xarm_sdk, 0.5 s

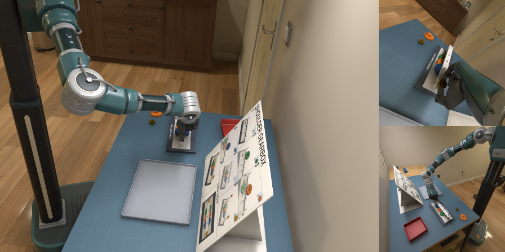R 434 -332 62, -1 -1 -100, 40 92 -1, 9, tips 17 30 106, 18 63 108, 7 44 66, -9 40 59, -21 40 53. Base. Camera 85 -1275 801, 30 77 -57, 94 -32 7
arm.set_servo_cartesian([433.6, -331.6, 61.6, -179.5, -0.2, 156.3])
arm.set_gripper_position(79)
arm.move_thumb(17.2, 29.8, 106.0)
arm.move_index(18.0, 63.5, 107.6)
arm.move_middle(6.6, 44.0, 66.4)
arm.move_ring(-9.5, 40.3, 59.1)
arm.move_little(-21.1, 39.7, 53.3)
base.move(0.0, 0.0, 0.0)

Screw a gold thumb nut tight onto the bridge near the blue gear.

arm.set_servo_cartesian([432.2, -332.4, 61.3, -179.9, -0.2, 109.8])
arm.set_gripper_position(0)
arm.move_thumb(18.2, 36.4, 103.0)
arm.move_index(19.5, 54.0, 103.6)
arm.move_middle(6.6, 45.0, 62.9)
arm.move_ring(-9.9, 41.7, 56.7)
arm.move_little(-21.4, 41.6, 51.0)
base.move(0.0, 0.1, 0.0)
